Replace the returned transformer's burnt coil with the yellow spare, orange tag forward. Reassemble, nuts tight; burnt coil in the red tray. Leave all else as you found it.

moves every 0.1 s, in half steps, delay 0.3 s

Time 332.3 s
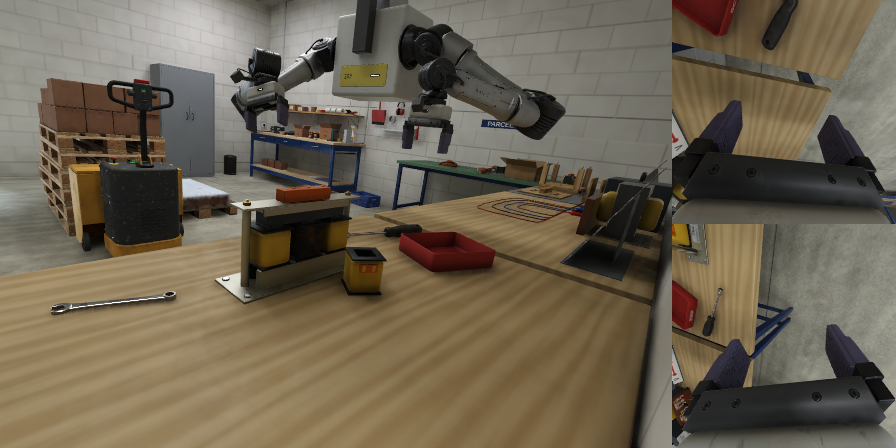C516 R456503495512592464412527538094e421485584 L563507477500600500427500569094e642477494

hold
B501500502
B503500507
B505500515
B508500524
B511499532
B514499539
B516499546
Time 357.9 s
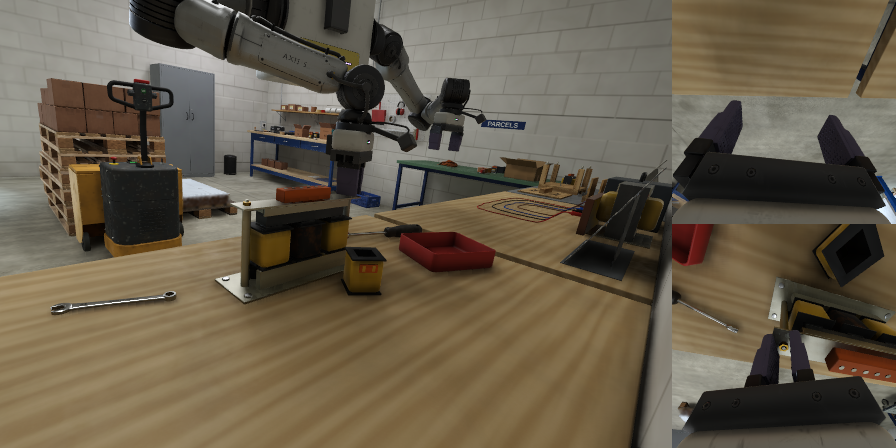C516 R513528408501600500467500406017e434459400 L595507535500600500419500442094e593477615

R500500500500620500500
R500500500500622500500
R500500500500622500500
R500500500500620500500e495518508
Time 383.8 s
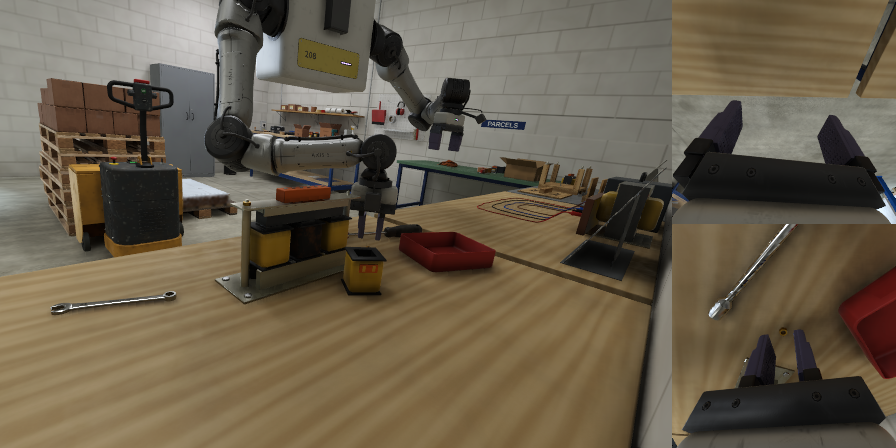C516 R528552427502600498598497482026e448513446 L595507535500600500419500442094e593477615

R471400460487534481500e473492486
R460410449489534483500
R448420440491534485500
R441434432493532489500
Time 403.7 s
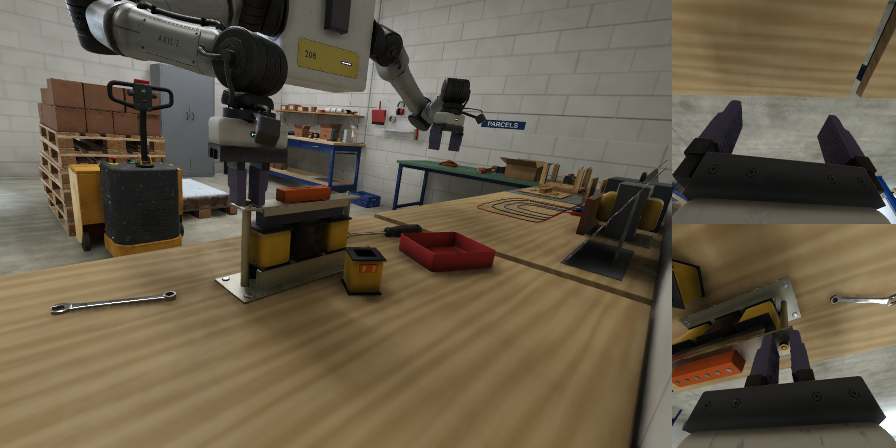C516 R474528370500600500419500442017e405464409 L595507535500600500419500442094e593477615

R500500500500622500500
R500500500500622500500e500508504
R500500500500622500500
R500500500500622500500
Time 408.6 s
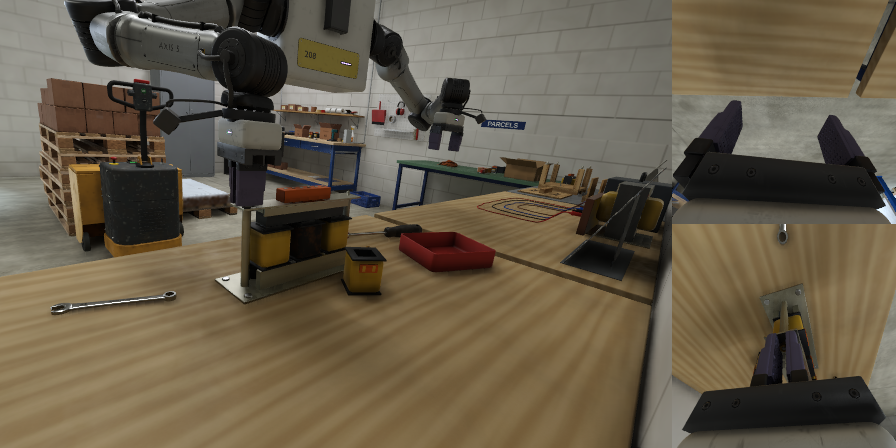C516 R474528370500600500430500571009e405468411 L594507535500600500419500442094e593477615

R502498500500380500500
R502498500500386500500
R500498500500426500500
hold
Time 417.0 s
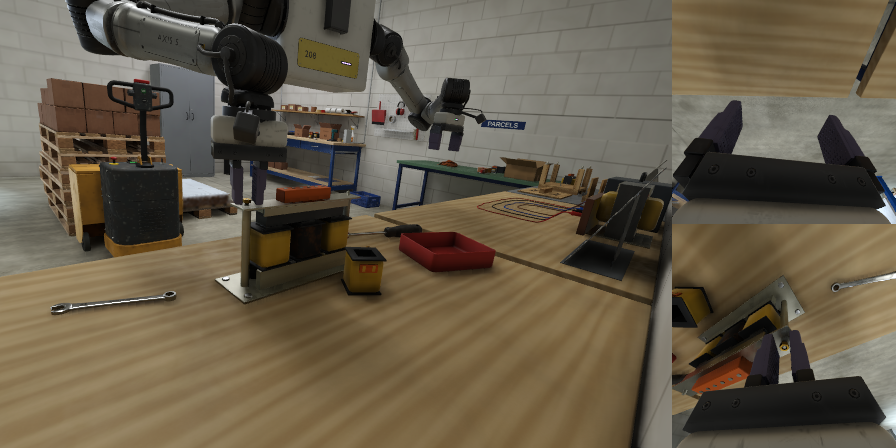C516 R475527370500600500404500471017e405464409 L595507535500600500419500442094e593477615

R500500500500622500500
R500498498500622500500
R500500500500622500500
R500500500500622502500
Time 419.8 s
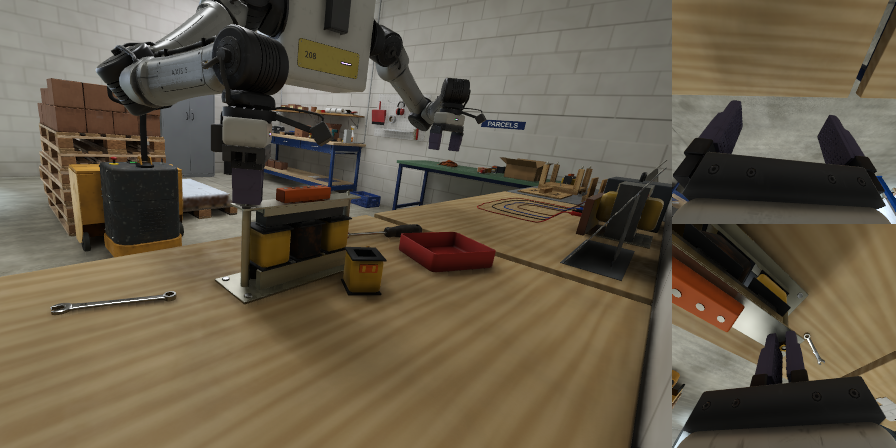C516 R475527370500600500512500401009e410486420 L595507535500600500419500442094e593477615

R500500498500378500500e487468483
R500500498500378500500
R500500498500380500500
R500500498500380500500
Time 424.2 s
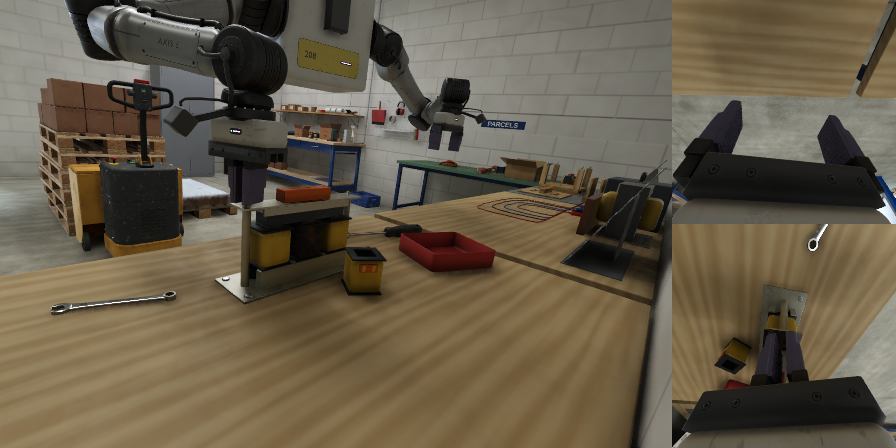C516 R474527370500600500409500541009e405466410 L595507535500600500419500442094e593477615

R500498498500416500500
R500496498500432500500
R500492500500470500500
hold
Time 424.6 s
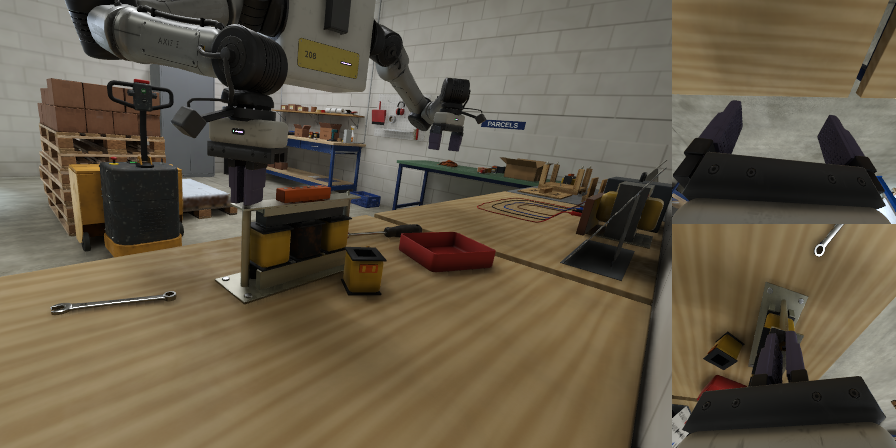C516 R474527370500600500402500520009e405466410 L595507535500600500419500442094e593477615

hold
hold
R500488500498506500500
R500476496496516498500
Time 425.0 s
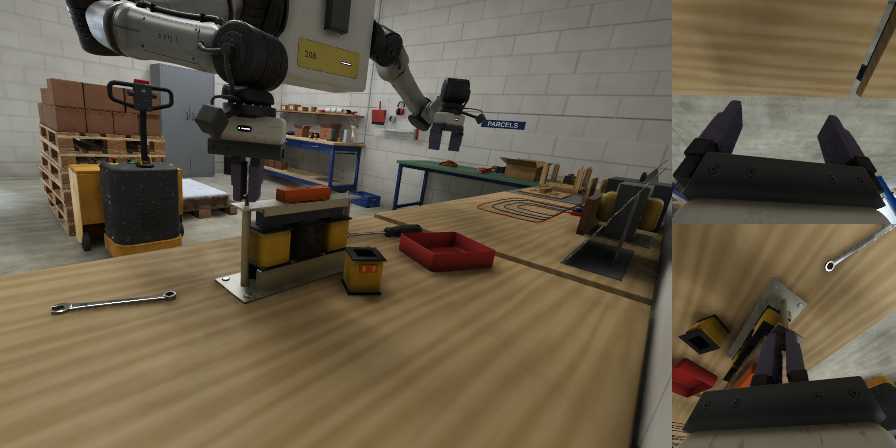C516 R474526370500600500400500498009e405464409 L595507535500600500419500442094e593477615

R495468482488542493500
R488470465479568490500
R482482447471584484500
R480498436468590476500
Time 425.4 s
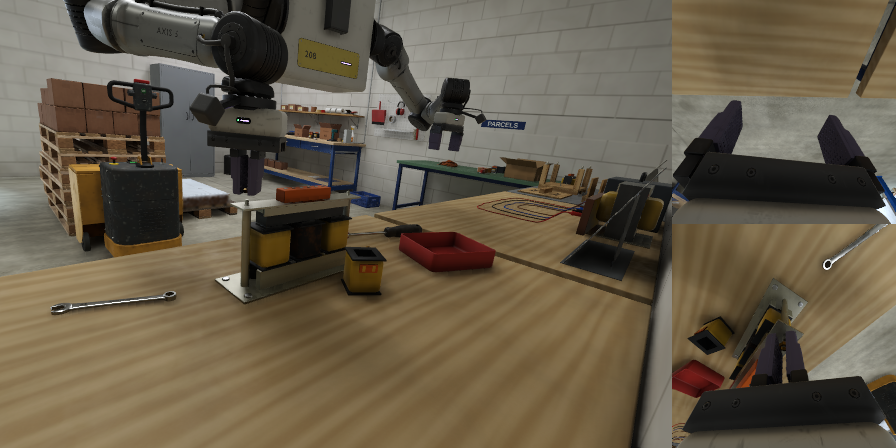C516 R475523369501600498400501506009e404464409 L595507535500600500419500442094e593477615

R477516432472596472500
R476528436482598471500
R480542446498600472500
R483554459516600475500
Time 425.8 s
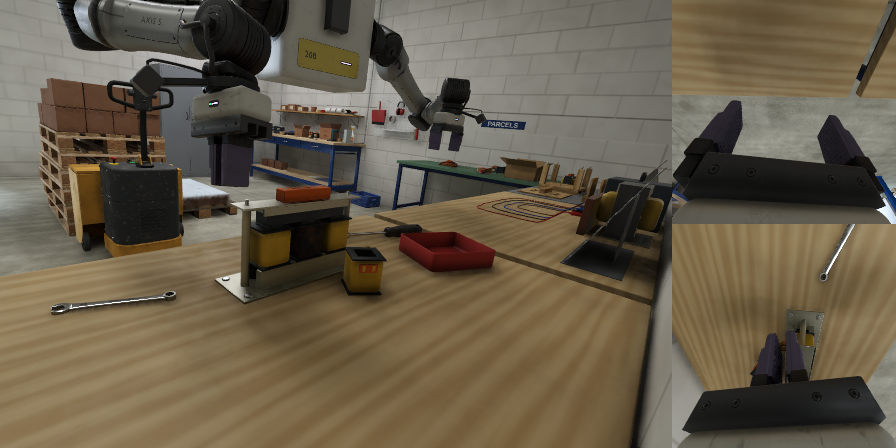C516 R471520358506597475423520560009e400463411 L595507535500600500419500442094e593477615

R486562473531598482500e555534492
R491564483539596489500
R493568489538594495500
R494574496532586498500
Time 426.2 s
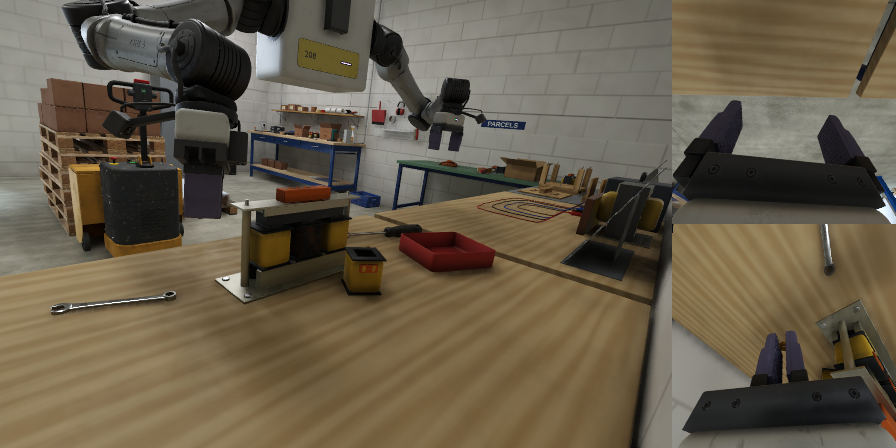C516 R466530347505597475486526596009e403469413 L595507535500600500419500442094e593477615

R496582498520556499500
R496588496508524501500
R498578498
R500556498
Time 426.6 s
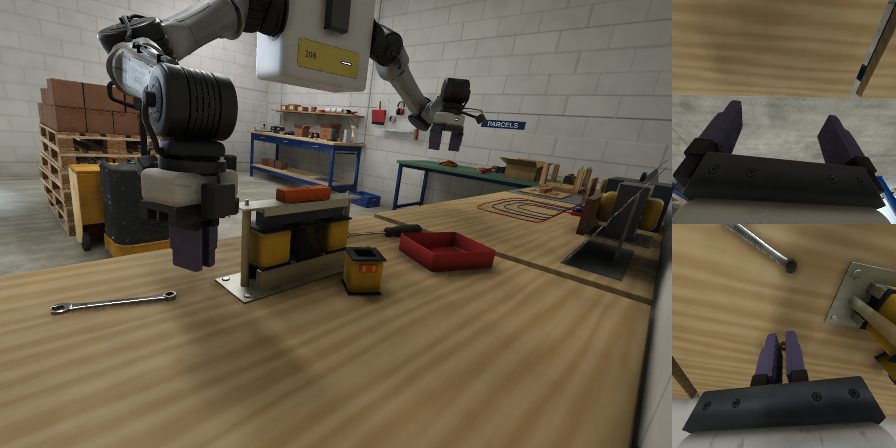C516 R465544345500600499548501588009e418476411 L595507535500600500419500442094e593477615

R498534498
R500520498498498500517
hold
R500502502500500500500
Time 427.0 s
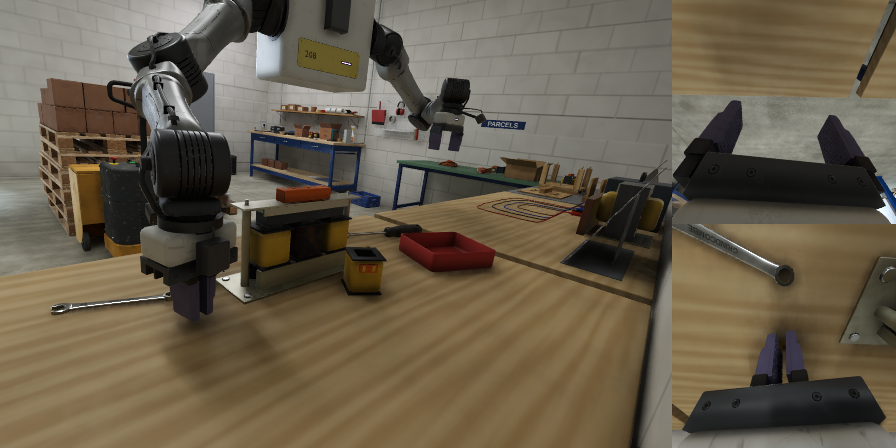C516 R465559345500600501552499585009e429482412 L595507535500600500419500442094e593477615

hold
hold
hold
hold
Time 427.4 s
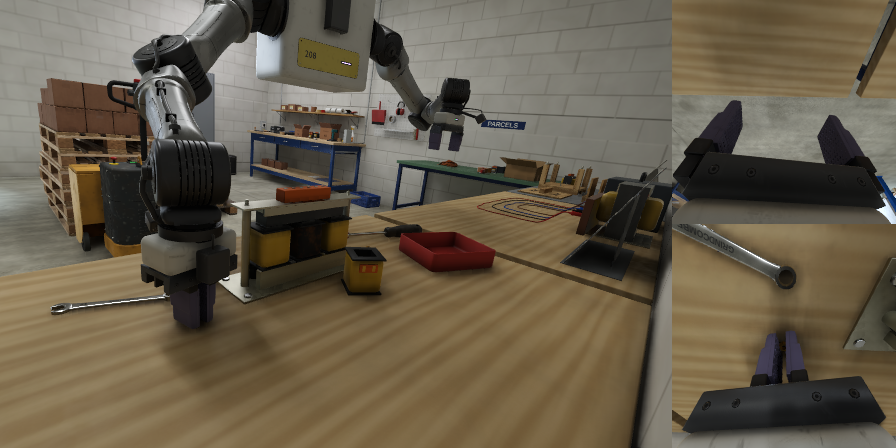C516 R465561345500600500552500586012e431483412 L595507535500600500419500442094e593477615

hold
R500486500500500500522
R500468500
R500442500
R502422502
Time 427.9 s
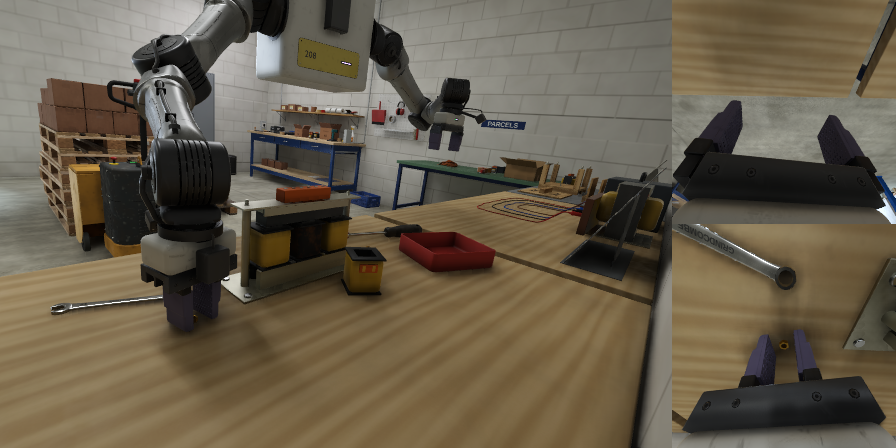C516 R465561345500600500552500586026e430483412 L595507535500600500419500442094e593477615

R505404508
R511394515498494500500e443460490
R517392519484474501500
R522396526468452504500
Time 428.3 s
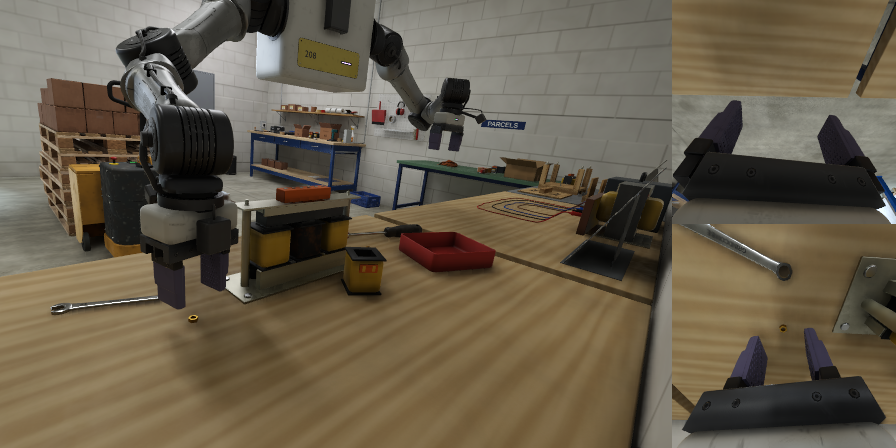C516 R465550345500600500552500586048e423480411 L595507535500600500419500442094e593477615

R533406542462440503500
R544416555462436501500
R553434568472436500500
R558450580484436505500
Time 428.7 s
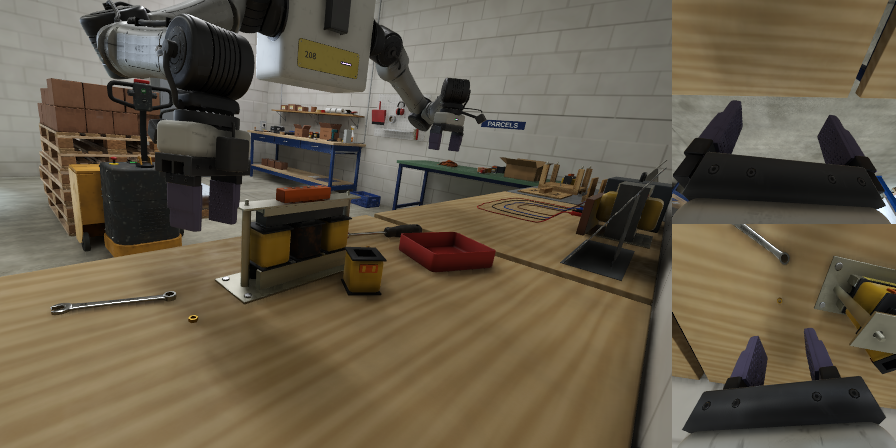C516 R468528349500599488536511592048e410471411 L595507534500600500419500442094e593477615

R562468589499438516500
R564480593508438527500
R561492595513442541500
R555500594514444551500
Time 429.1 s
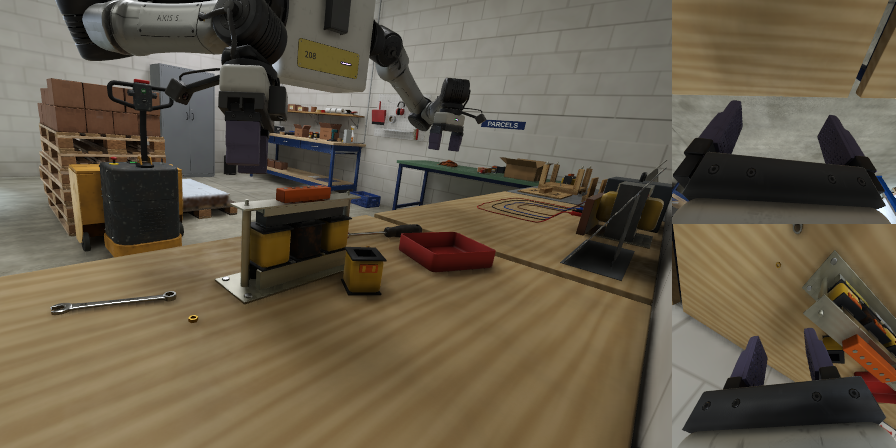C516 R477514360507595470498531595048e401466412 L594507535500600500419500442094e593477615

R546514580512450551500
R536526559509458543500
R520534533504474526500
R507530513
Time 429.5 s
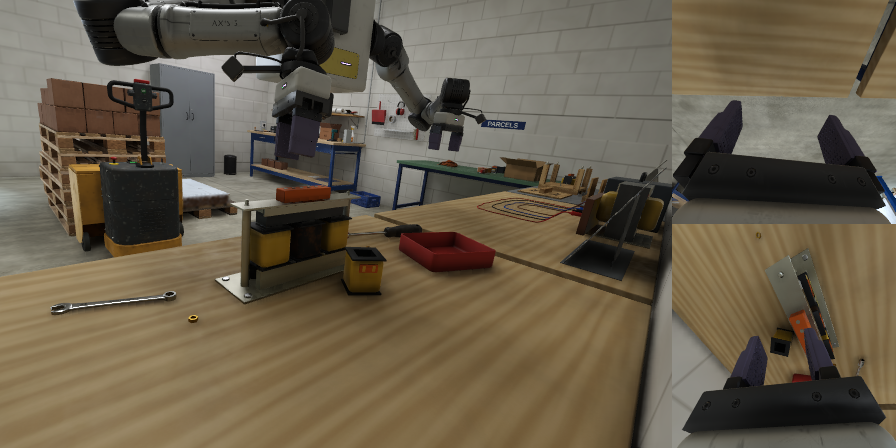C516 R490510382493597477447516583048e413468408 L595507535500600500419500442094e594477615

R500520500500498502500
hold
hold
hold
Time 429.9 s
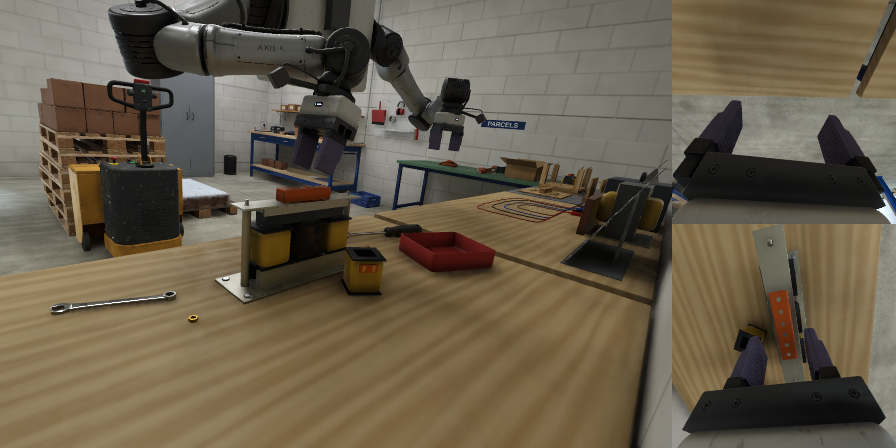C516 R495516391478595478429500571048e424472406 L595507535500600500419500442094e594477615

hold
R496510498
R494522496
R492534493
R493538491
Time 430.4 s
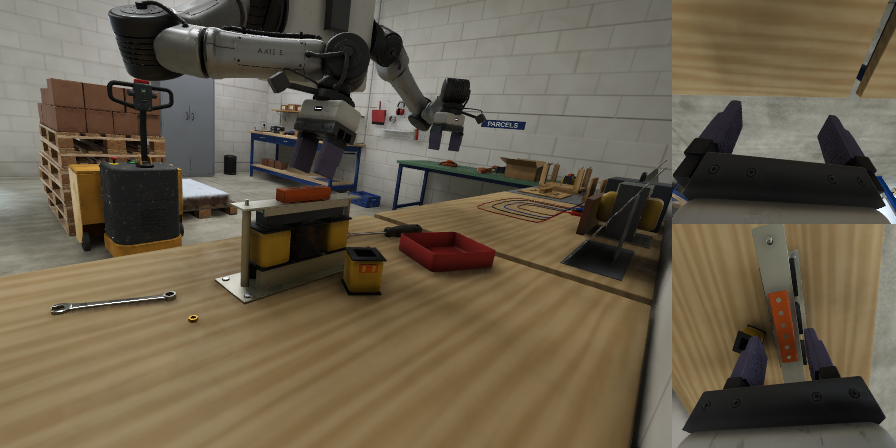C516 R495517390478595478429500571048e424472407 L595507535500600500419500442094e594477615

R492532493
R494522496
hold
hold
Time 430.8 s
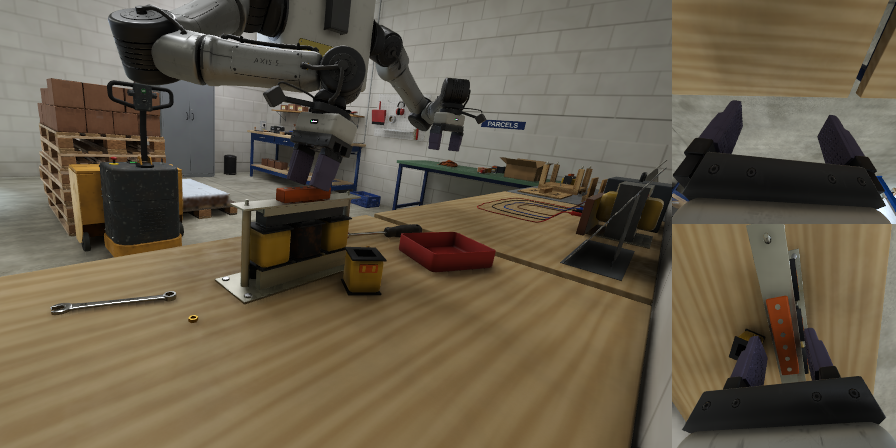C516 R494523389478595478429500571048e423474408 L595507535500600500419500442094e594477615

hold
R500500500502500500460
R500500500502500500460
R500500500500500500460
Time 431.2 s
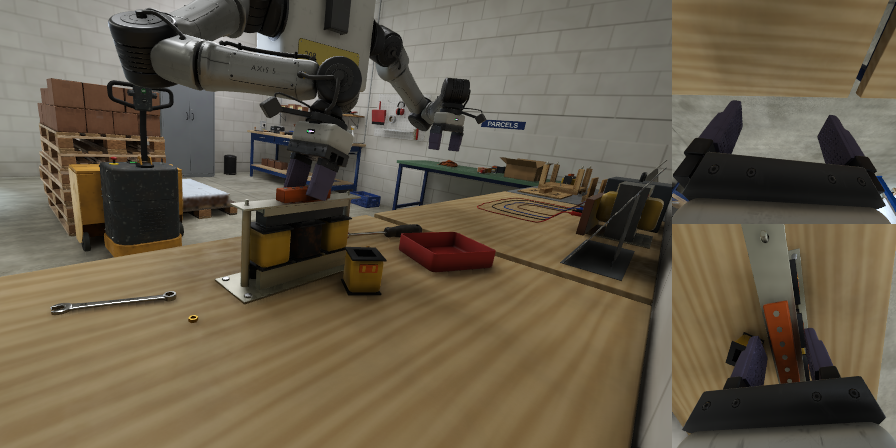C516 R493526388478595478429500571048e423474408 L595507535500600500419500442094e594477615

hold
R500500500500500500460
R500500500500500500464
hold
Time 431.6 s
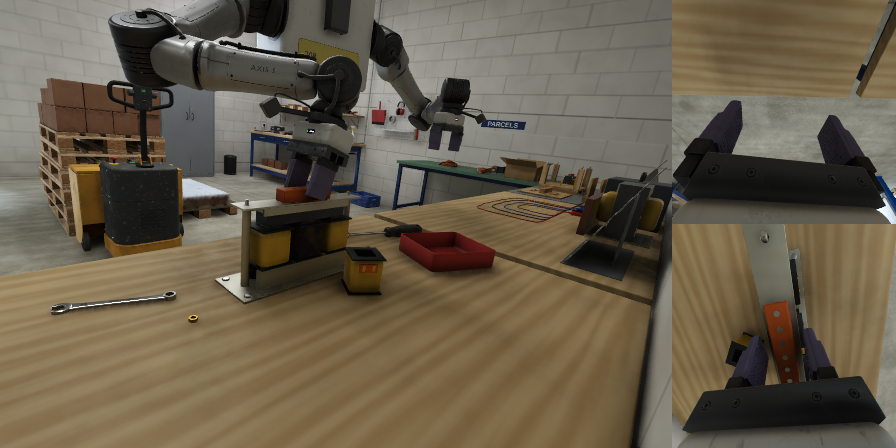C516 R493526388478595478429500571041e423474408 L595507535500600500419500442094e593477615

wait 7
R500492500
R500484500
R500474498
R496468500
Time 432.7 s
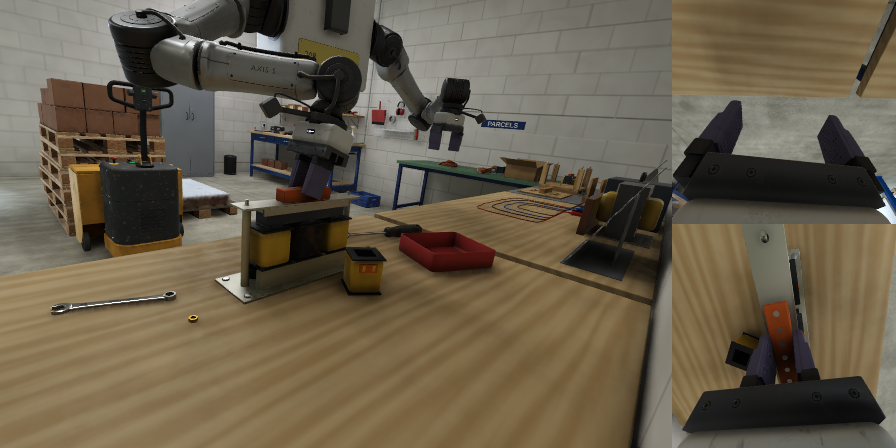C516 R493526388478595478429500571024e423474408 L595507535500600500419500442094e594477615

R478462504500496500500
R451464511500492500500
R421488516500488500500
R402514521500486500500
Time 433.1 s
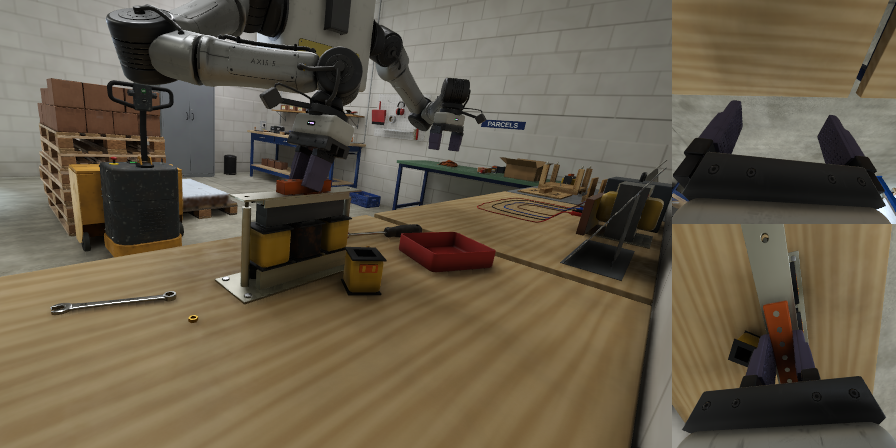C516 R493522389478595478429500571024e422473408 L595507535500600500419500442094e594477615

R400538523500484500500
R408554522500484500500
R424574519500486502500
R443588514500486502500
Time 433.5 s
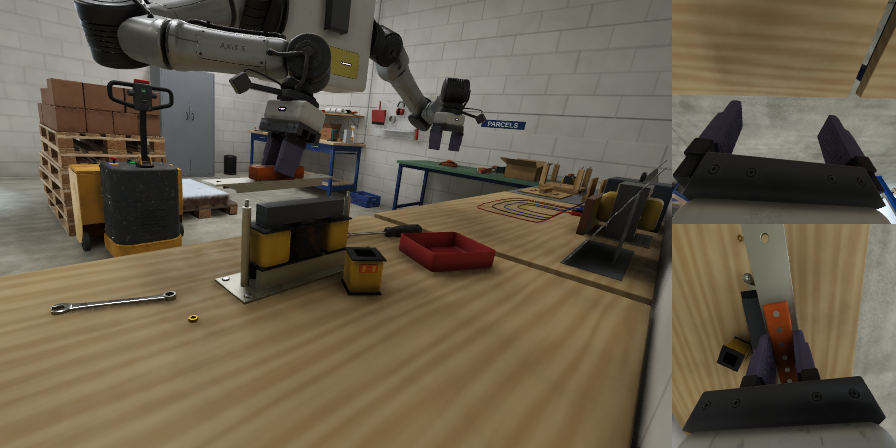C516 R478520392480595477424500565024e406468410 L595507535500600500419500442094e593477615

R463598509500486500500e487514517
R480598505500486500500
R492582501500490500500
R498562502
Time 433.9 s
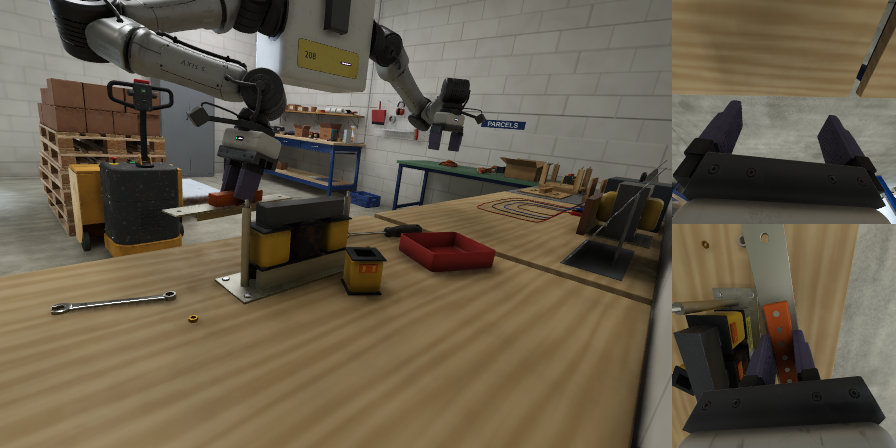C516 R462535396482595474417500556024e393466416 L594507535500600500419500442094e593477615

R500536500
R500520498500500500524
R502508498
hold
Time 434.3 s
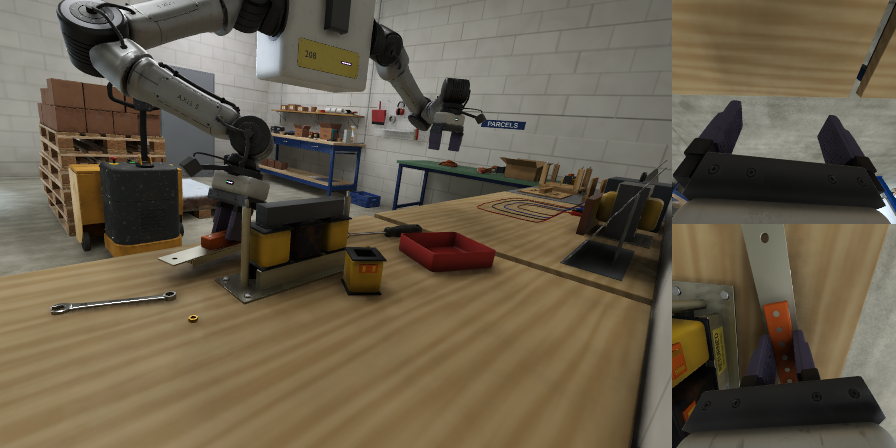C516 R459553397484595474413500550024e394471419 L595507535500600500419500442094e593477615

hold
hold
hold
hold
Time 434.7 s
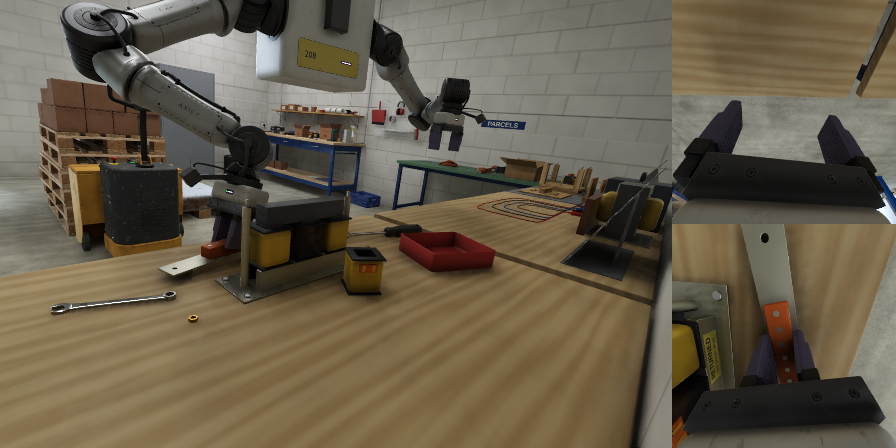C516 R459555396484595474413500550024e395473419 L594507535500600500419500442094e593477615

hold
hold
hold
R498488500
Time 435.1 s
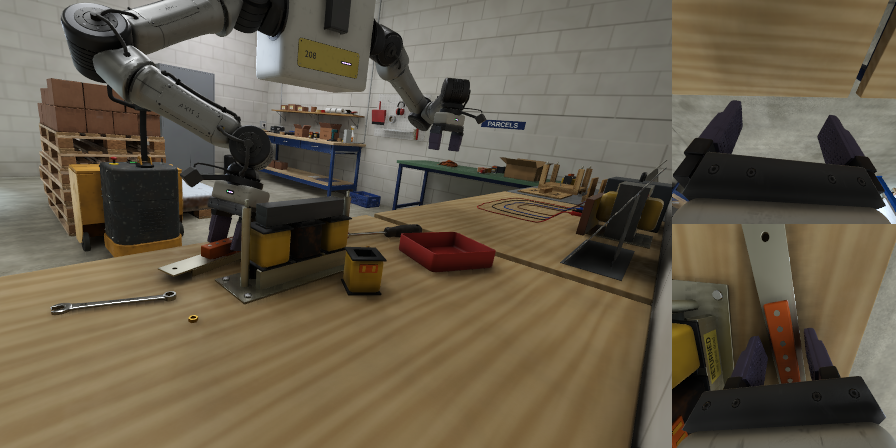C516 R460555396484595474413500550048e395473419 L595507535500600500419500442094e593477615

R500472500500500498506
R504450498500502496500
R512434499501504492500
R532422496499506480500
R553418494500508468500
R569418491500510466500
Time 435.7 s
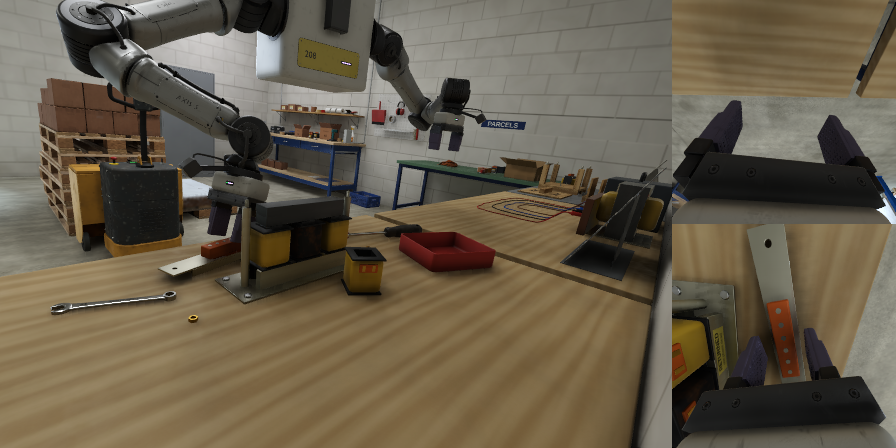C516 R460550396486595474414501550048e394470418 L595507535500600500419500442094e593477615

R575424491500510470500
R579430492501512484500
R577436491502514500500
R579438490505516520500
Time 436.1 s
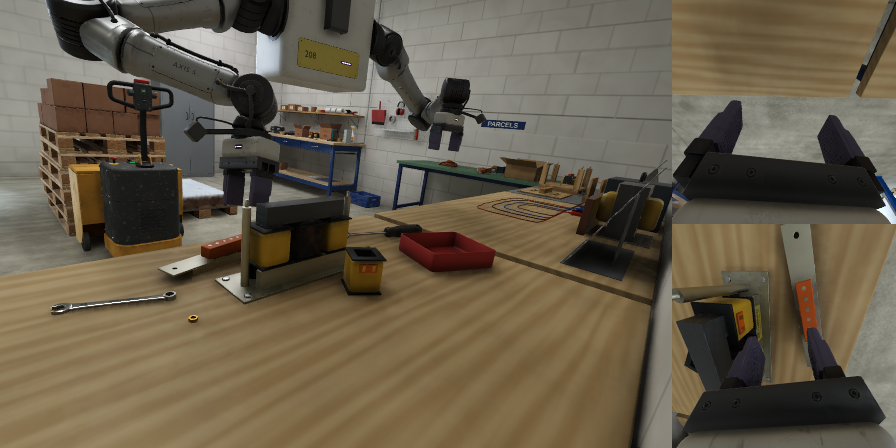C516 R469533395502597474418517555054e391464417 L594507535500600500419500442094e593477615

R577446489506518534500
R569468493503516536500
R554494496502514530500
R528514498501508518500
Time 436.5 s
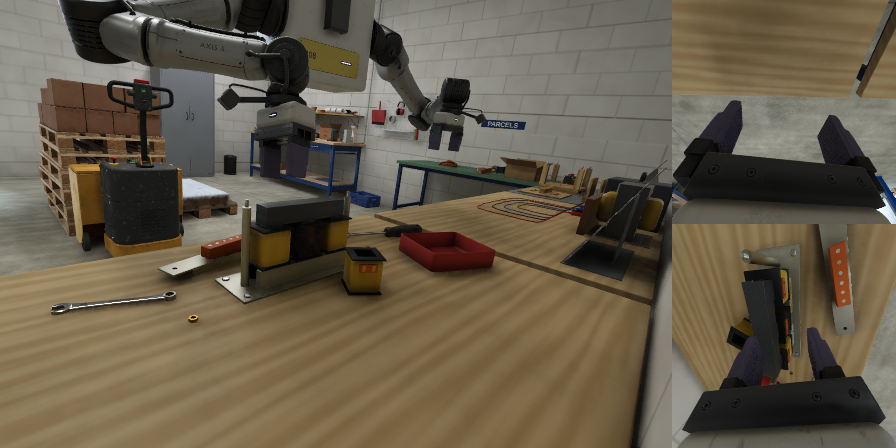C516 R485519393501597475424517563054e404467411 L594507535500600500419500442094e593477615

R510522499
R498518500
hold
hold
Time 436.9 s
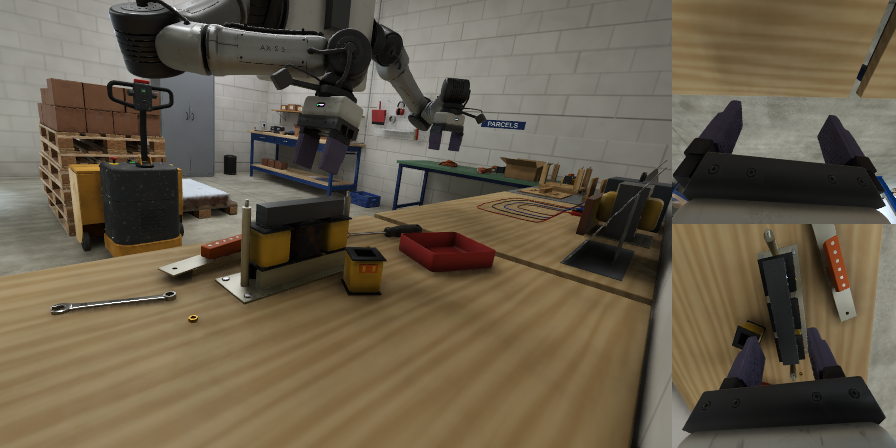C516 R497516392478595478429500571054e425471406 L595507535500600500419500442094e593477615

hold
hold
R498510498
R496524494
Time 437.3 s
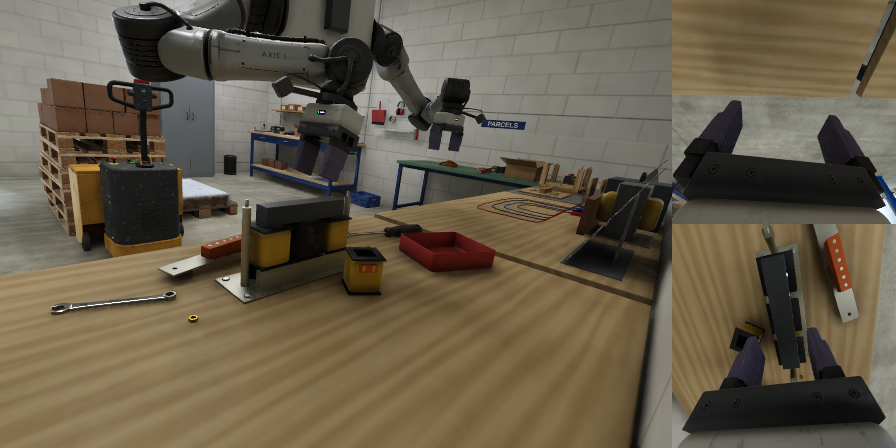C516 R497518392478595478429500571054e425472407 L595507535500600500419500442094e593477615

R491542491
R489554487e494508506
R487556487
R489548487
